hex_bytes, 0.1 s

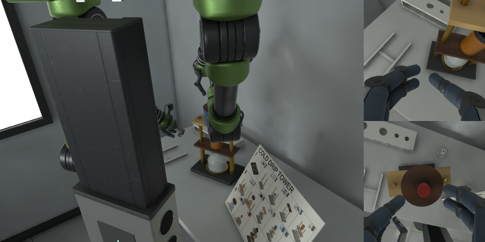R 70 554 1221, 21 98 7, 80 -12 -59, 56, tips 0 -38 146, 12 36 147, -12 36 147. L -96 719 1187, 28 82 50, 88 0 -48, 12, tips 0 15 145, 12 -14 146, -12 -14 147. Base. Camera 1690, -5 48 87, 100 10 0

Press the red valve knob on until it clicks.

77D80E7727FD8B9807863800800800800800800800800800800800800800800800E69800800800800800800800800800800800800
